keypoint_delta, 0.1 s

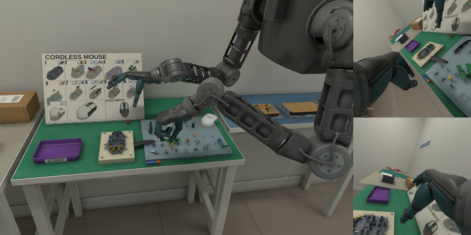R -188 422 882, -56 79 -23, -83 -53 18, 96, tips 15 -12 123, 21 106 124, 4 106 125, -13 107 122. L -10 473 677, -9 100 1, 99 9 -6, 3, tips 15 -34 124, 16 -60 125, 7 -43 74, -10 -40 66. Base. Camera 587, 2 50 87, 100 -5 0

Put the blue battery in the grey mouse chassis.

R500500500t500500500i500500500r500500500 L498501500506500501497500501t500503500i500498500m500500500r500500500
